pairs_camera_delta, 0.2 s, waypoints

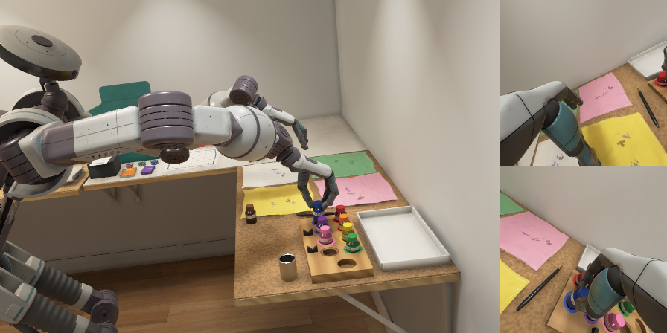R 211 110 1561, 13 93 35, 99 -13 -3, 18, tips 22 35 153, 30 74 155, 6 73 155. L 123 -63 1787, 13 93 34, -97 20 -17, 119, tips 22 14 152, 30 -130 154, 6 -130 154. Base. Camera 759, -13 -93 -34

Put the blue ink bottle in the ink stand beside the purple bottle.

R: position x=+3 y=+14 z=+5 rotation rx=-0.2 ry=-0.5 rz=+0.1 grip=-15 thumb thumb_x=+1 thumb_y=+12 thumb_z=-3 index index_x=+0 index_y=-8 index_z=-3 middle middle_x=+0 middle_y=-3 middle_z=-1 | L: position x=+0 y=+0 z=+0
